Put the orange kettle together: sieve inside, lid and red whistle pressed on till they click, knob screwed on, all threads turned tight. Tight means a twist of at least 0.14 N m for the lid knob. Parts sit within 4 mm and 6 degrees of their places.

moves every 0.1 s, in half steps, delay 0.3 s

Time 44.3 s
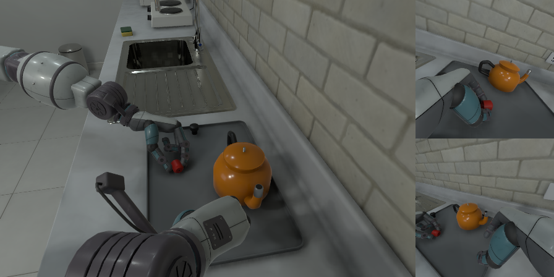C539 R496601316478585548591500542023t521528653i522588654m509554593e456585170 L478624378532565432409500458009t522462653i523421654m509444578e327570438

R473512592500506500500e524496578 Lt500501500
R473510598502506500500e524498586 L500498500t500501500i500500499
R471512600502508500500e521502590 L495486508t500505500i499496500m500500501
R471512600502508500500e519502596 L493468516t500507500i499493500m500501506
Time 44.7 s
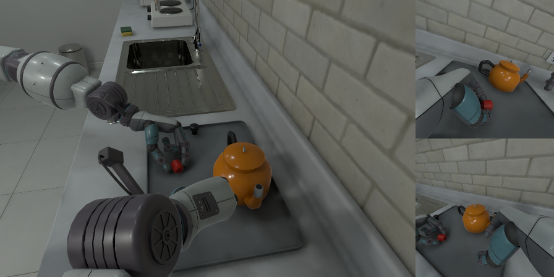C539 R493602330479584549592500539023t521528653i522588654m509554593e460585179 L478624378532565432409500458012t522464653i523419655m509444578e327570438

R471510600502506500500e513500591 L492442527i499494500m500501507
R471510598502506500500e509502591 L494426532t500503500i500497500m500500507
R473510592502506500500e506502587 L501412534506504502500m500500507
R476516582502508500500e504506583 L512408533512510505500m500500503
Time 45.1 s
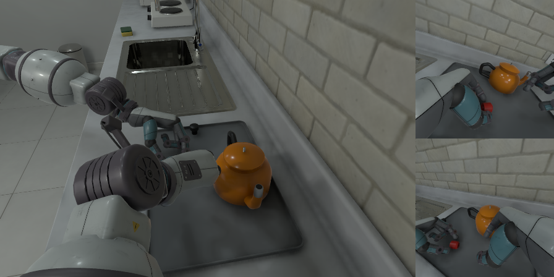C539 R487605351481584551594500535023t521528653i522588654m509554593e464585197 L477620380532565432409500457019t522470653i522414655m509445582e326570438

R483518567e501508566 L534408529516514505500m500500503
R486524551502504498500e498514550 L553418520518514505500m500500503
R494526530502504498500e498514528 L576438508520516505500
R495528512 L592460497520516507500
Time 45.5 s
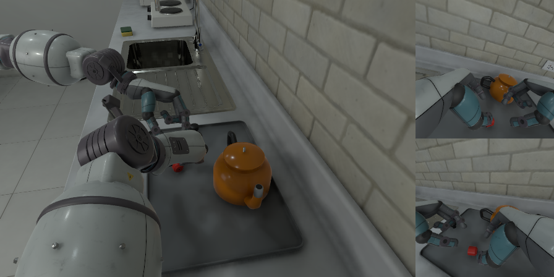C539 R481607369482583553595501531023t521528653i522588654m509554593e466585216 L478602388528569434408501461022t521471653i523412655m509445589e324567438

R498518502 L601484489520516507500m500500502
L603492486520514505500
R500500500 L591498485520512503500
L579498486518510503500e595486461
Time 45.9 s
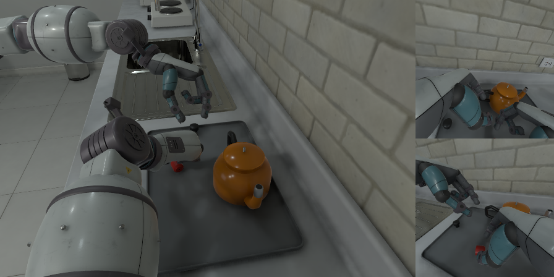C539 R480612374484583554596500529023t521528653i522588654m509554593e465588223 L493592389517579441404500472022t521471653i523412655m509445591e341558434

L563500491512506503500e575494467
L549502494
L526502498502500498500
L508500501
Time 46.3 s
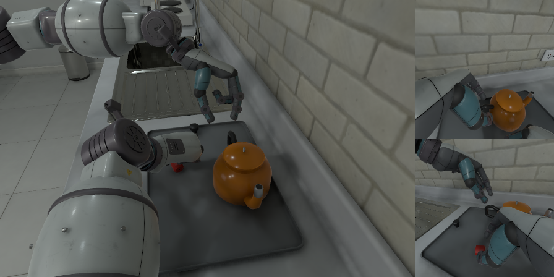C539 R480612374484583554596500529023t521528653i522588654m509554593e465589223 L510591387509586450402500481022t521471653i523412655m509445593e363553426

hold
hold
hold
hold
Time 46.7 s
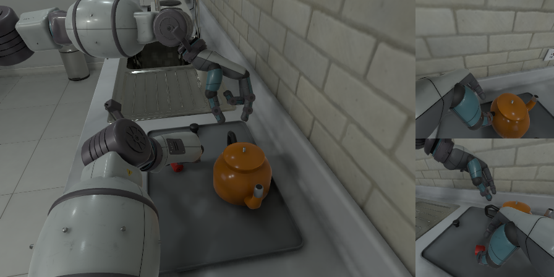C539 R480613374484583554596500529023t521528653i522588654m509554593e465589223 L515591386509587451402500482022t521471653i523412655m509445593e370552423

hold
R502500500 L502500500
hold
hold
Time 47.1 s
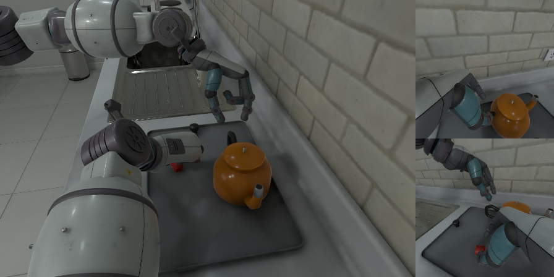C539 R480613374484583554596500529023t521528653i522588654m509554593e465589223 L515591386509587451402500482022t521471653i523412655m509445593e370552423

hold
R500514504500488500500 Lt500497500i500503500
R499526510500478500500 Lt500494500i500506500
R499536512500478502500 Lt500491500i501509500
